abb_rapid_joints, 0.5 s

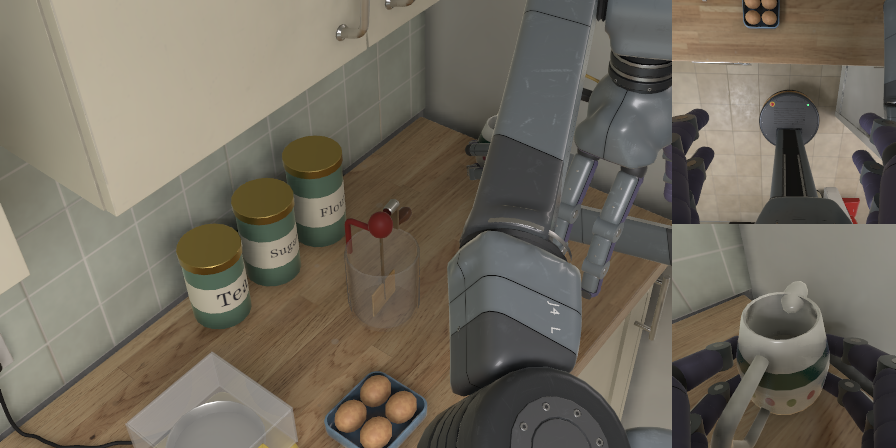R joints 31 17 -23 60 -30 -54 161, 875 -442 59, 66 -55 -51, -64 -77 0, 73, tips 22 -47 175, 22 46 175, -22 46 176, -22 -47 176. L joints 120 43 -88 106 -62 105 -23, 433 62 472, 0 0 -100, 0 -100 0, 151, tips 22 88 176, 22 -88 176, -22 -88 176, -22 88 176. Torso joints 774. Camera 169 735 1093, 53 -53 -66, -75 -66 -7
T_ROB_R: MoveAbsJ [31.3,16.6,-22.9,60.4,-29.8,-54.2,161.3], vmax, fine, tool0;
T_ROB_R: g_MoveTo 73.3;
T_ROB_R: Set_thumb [22.2,-46.8,175.5];
T_ROB_R: Set_index [22.1,45.6,175.3];
T_ROB_R: Set_middle [-22.1,45.9,175.5];
T_ROB_R: Set_ring [-22.1,-46.9,175.5];
T_ROB_L: MoveAbsJ [119.9,43.3,-87.7,106.3,-61.9,105.0,-22.7], vmax, fine, tool0;
T_ROB_L: g_MoveTo 151.3;
T_ROB_L: Set_thumb [22.1,87.6,175.9];
T_ROB_L: Set_index [22.1,-87.6,175.9];
T_ROB_L: Set_middle [-22.1,-87.6,175.9];
T_ROB_L: Set_ring [-22.1,87.7,175.9];
Set_torso [773.6];

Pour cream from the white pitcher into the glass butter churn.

T_ROB_R: MoveAbsJ [21.6,15.5,-21.0,84.6,-22.2,-67.8,150.1], vmax, fine, tool0;
T_ROB_R: g_MoveTo 58.5;
T_ROB_R: Set_thumb [22.2,-22.8,170.5];
T_ROB_R: Set_index [22.1,11.6,167.3];
T_ROB_R: Set_middle [-22.1,11.9,167.5];
T_ROB_R: Set_ring [-22.1,-13.0,167.5];
T_ROB_L: MoveAbsJ [119.9,43.3,-87.8,106.5,-62.0,104.9,-22.7], vmax, fine, tool0;
Set_torso [774.5];
